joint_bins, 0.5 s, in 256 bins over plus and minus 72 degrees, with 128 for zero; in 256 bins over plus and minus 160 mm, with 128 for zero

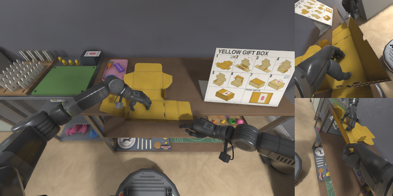R joints 18 79 -55 127 51 -20 7, 320 -221 823, 13 16 -98, 65 73 21, 0, tips 33 78 95, 28 109 122, 5 40 64, -10 38 58, -22 37 55. L joints 54 30 -64 90 79 -62 -36, 461 42 837, 1 -1 -100, -15 99 -1, 64, tips 15 -9 124, 20 -87 126, 4 -88 125, -12 -89 122, -27 -91 109. Torso joints 308. Base. Head 0 49. Camera 80 -2 1395, 64 1 -77, 1 -100 0

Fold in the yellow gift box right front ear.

156 114 126 122 158 96 107 0 128 128 128 128 128 128 128 128 128 128 128 128 128 128 128 128 128 128 128 128 128 128 177 128 128 128 128 128 128 128 128 128 128 128 128 128 128 128 128 128 128 128 128 128
